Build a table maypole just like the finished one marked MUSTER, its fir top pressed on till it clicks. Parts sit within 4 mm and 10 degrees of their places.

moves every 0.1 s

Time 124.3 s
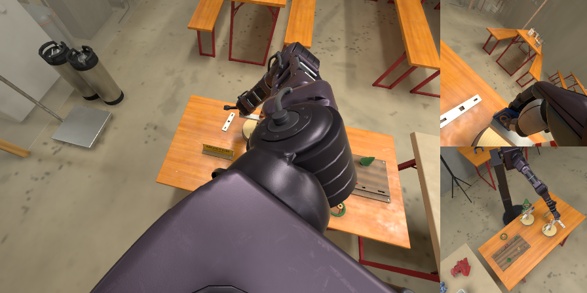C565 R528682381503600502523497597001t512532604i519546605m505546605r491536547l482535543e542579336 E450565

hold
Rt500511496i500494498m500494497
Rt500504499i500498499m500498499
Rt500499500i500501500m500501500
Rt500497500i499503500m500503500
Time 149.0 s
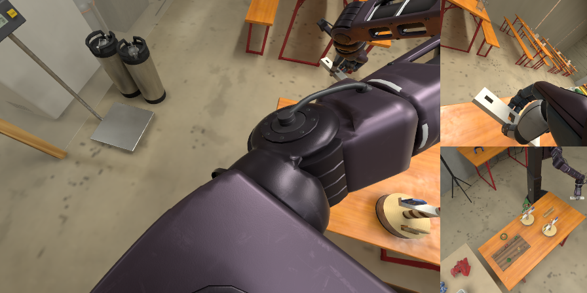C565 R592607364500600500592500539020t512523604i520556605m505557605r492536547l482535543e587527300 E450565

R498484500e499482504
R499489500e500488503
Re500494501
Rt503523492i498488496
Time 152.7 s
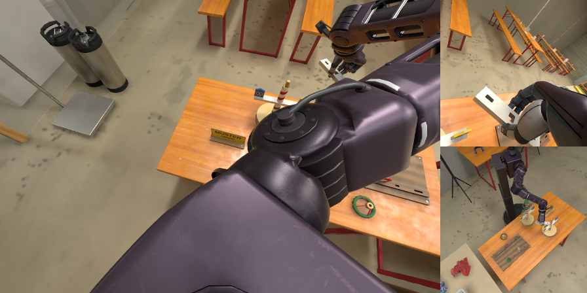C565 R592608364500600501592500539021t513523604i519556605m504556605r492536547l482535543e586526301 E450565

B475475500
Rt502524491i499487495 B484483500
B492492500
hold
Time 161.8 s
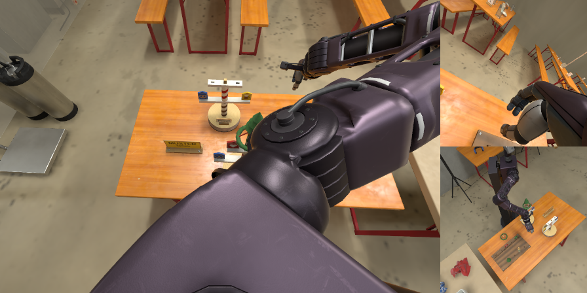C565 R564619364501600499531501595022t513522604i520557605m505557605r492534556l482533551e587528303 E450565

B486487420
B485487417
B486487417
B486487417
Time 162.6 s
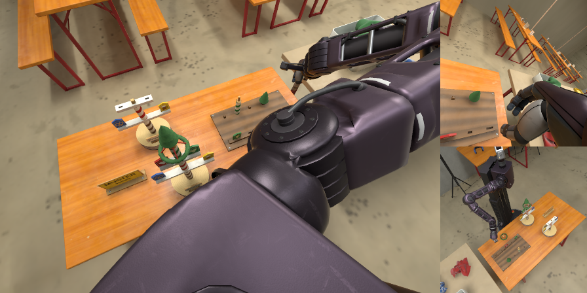C565 R564619363501600499531501595022t513522604i520557605m505557605r492534556l482533551e586528303 E450565

B491491445
B493492453
R498500500 B494494463
B496496474
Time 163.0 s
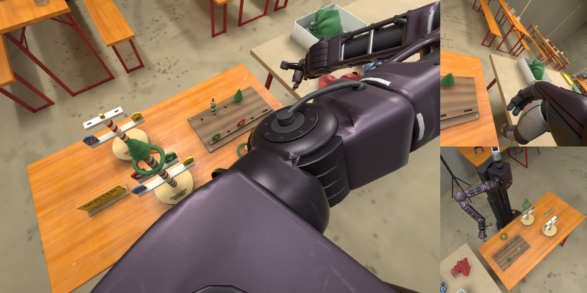C565 R564619364500600499531501595022t513522604i520557605m505557605r492534556l482533551e586528303 E450565

B498498485
hold
hold
hold
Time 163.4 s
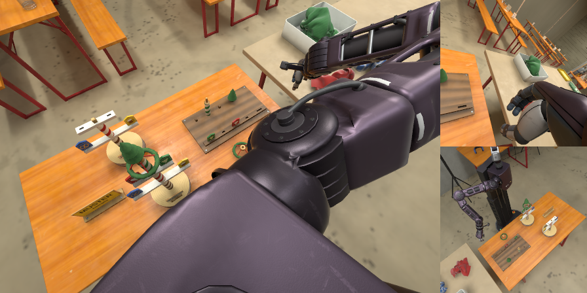C565 R564619364500600499531501595022t513522604i520557605m505557605r492534556l482533551e587528303 E450565

hold
hold
R488509495500494500500
R476518490500489500500
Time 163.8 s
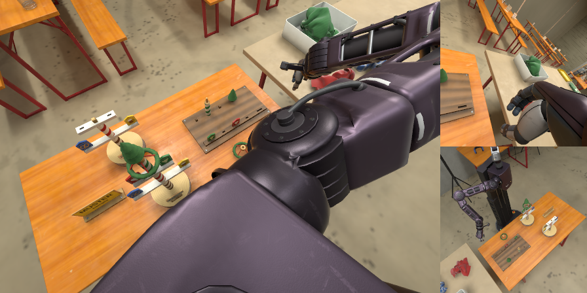C565 R563620363500600499529501596022t513522604i520557605m505557605r492534556l482533551e587529304 E450565

R465527486500484500500
R462530486500482500500
R460532488500481500500
R459533490500480500500
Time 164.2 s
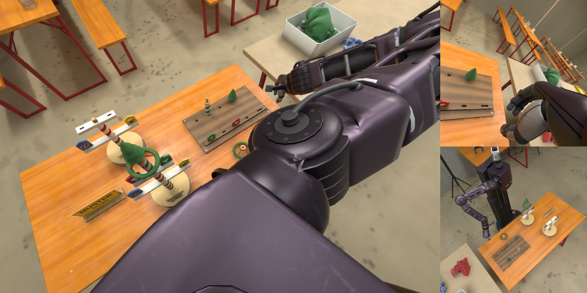C565 R549631358501600499506501600022t513522604i520557605m505557605r492534556l482533551e585537310 E450565

R459533495500480500500
R459533500500480500500
R460533506500481501500
R461533511500481501500
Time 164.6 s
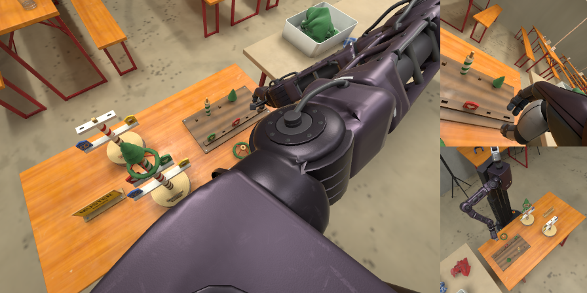C565 R534645358501600499479501598022t513522604i520557605m505557605r492534556l482533551e577547322 E450565

R464534516500481500500
R467535518501481500500
R473539517501481500500
R479541513501482500500
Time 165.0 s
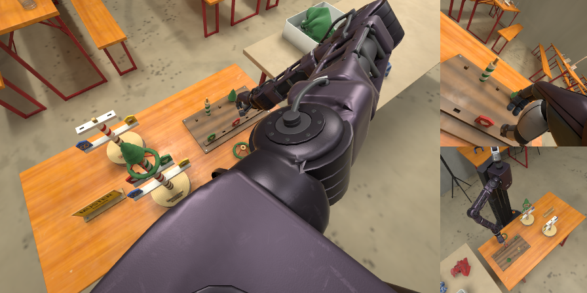C565 R521659365500600500455500589022t513522604i520557605m505557605r492534556l482533551e564557332 E450565

R488538506500486500500
R494531502500491500500
R498517499
R499506499
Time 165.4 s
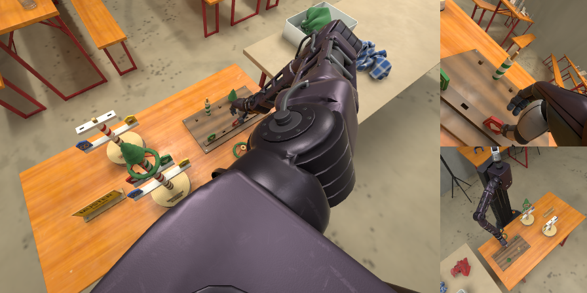C565 R518671366500600500443500582022t513522604i520557605m505557605r492534556l482533551e556567335 E450565

hold
hold
hold
R501512499
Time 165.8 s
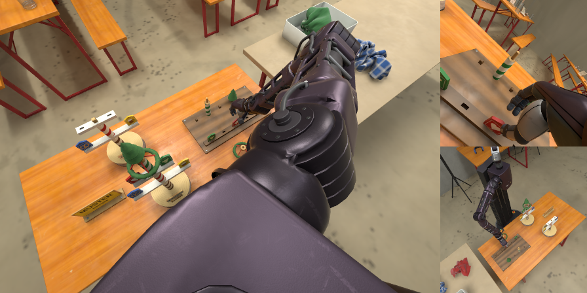C565 R518672367500600500443500582022t513522604i520557605m505557605r492534556l482533551e556567335 E450565

R502523499
R501527498500499500500e486522499
R500520499e488517499
R499510499
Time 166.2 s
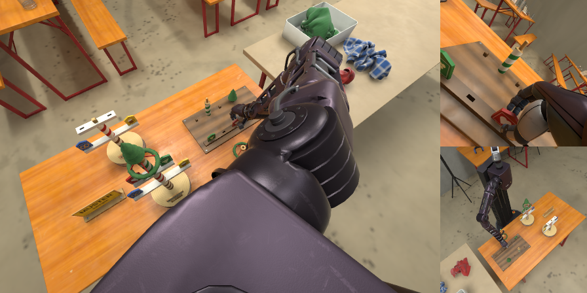C565 R519681366500600500442500582022t513522604i520557605m505557605r492534556l482533551e552574334 E450565

hold
R499500499
Rt500505500i500495500m500495500
hold
Ri500494500m500495500
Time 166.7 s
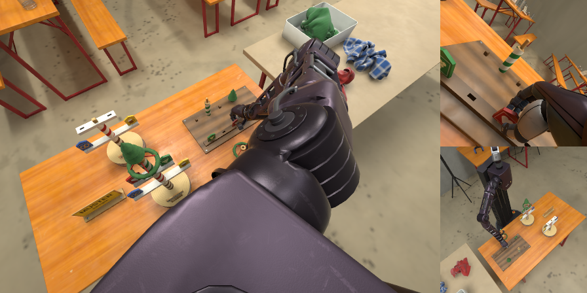C565 R518682366500600500442500582016t513525604i520553606m505553605r492534556l482533551e551575334 E450565

Rt500504500i500494500m500495500
Ri500494500m500495500
Rt500503500i500494500m500495500
Rt500504500i500494500m500495500
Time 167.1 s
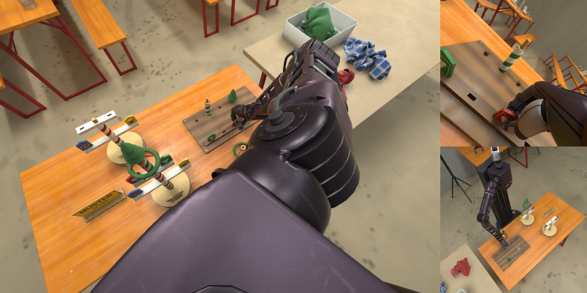C565 R518682366500600500442500582006t513529604i520547606m505547605r492534556l482533551e551575334 E450565

Ri500495500m500495500
Rt500502499i499497499m500499499l500500499
Rt500508497i499496498m500497498r500500498l500500498
Rt501515494i498494496m499495496l501500498
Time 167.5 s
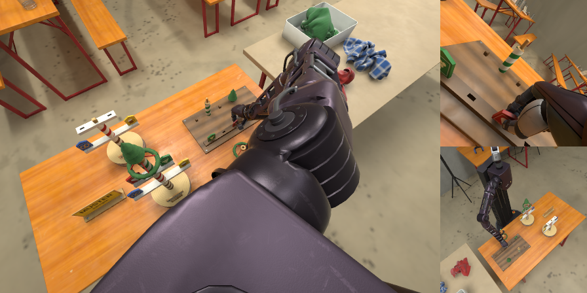C565 R518682366500600500442500582003t513529604i520544606m505545605r492534555l482533550e551575334 E450565

Rr500500497l501500498
Rt502515495i498492497m499493497l501501498
Rt502514495r500500498
Rr500500498l500500498
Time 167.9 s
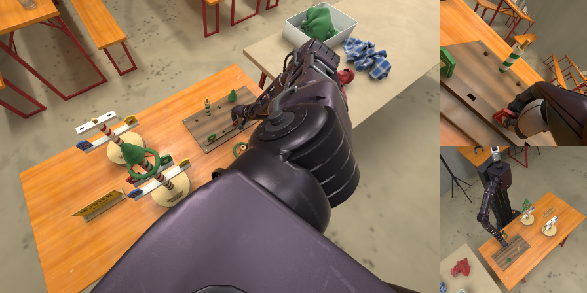C565 R518682366500600500442500582001t513531604i520545606m504545605r492534552l483533547e551575334 E450565

Rr500500498l500500498
hold
Rr500500498l500500498
R500497499
R500494499500501500500
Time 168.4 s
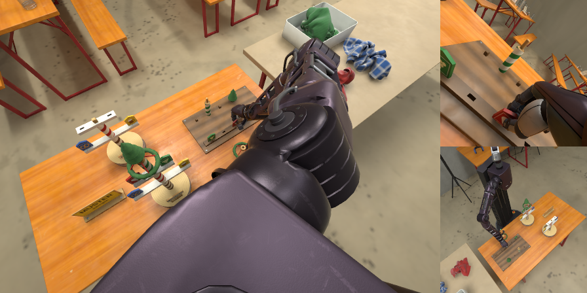C565 R518681366500600500442500582001t513531604i520545606m504545605r492534550l482533544e551575334 E450565

R500489499i498491496r500501498l500501499
R499485499
R499485499
R499491499
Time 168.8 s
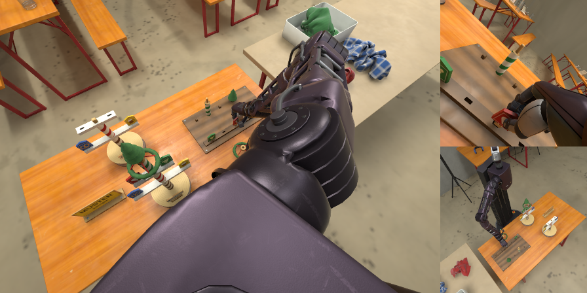C565 R519677366500600500443500582001t513531604i521544605m504545605r492535548l482534544e553571335 E450565

hold
R499499499r499501499l500501499
hold
R498497499
R493485498
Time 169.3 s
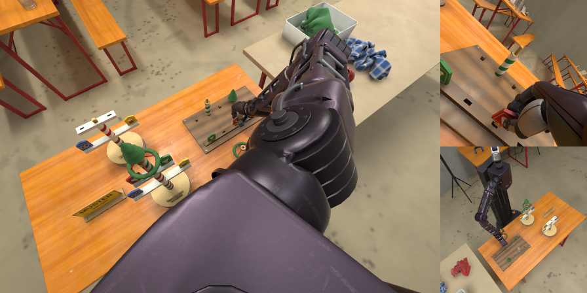C565 R518676366500600500443500582001t513531604i521544605m504545605r491535547l482535543e554570335 E450565

R485472496
R472464492
R461464488
R453467486
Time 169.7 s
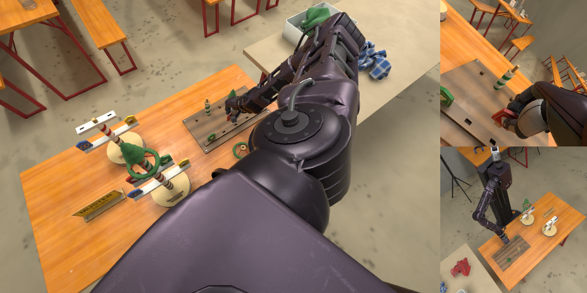C565 R509664364500600500443500582001t513531604i521544605m504545605r491535547l482535543e556563336 E450565

R450471486
R449474485
R448476485501500500500
R447476484
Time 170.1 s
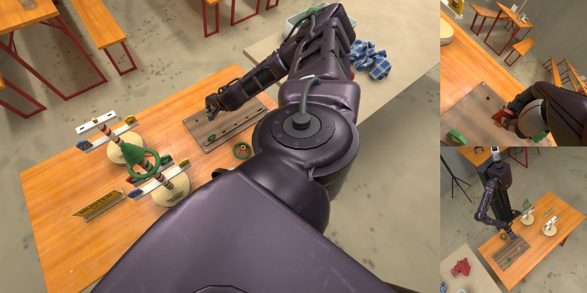C565 R490653359500600501443500582001t513531604i521544605m504545605r491535547l482535543e550561339 E450565

R446477484
R447477485
R446477485e461499510
R448477484e458496509
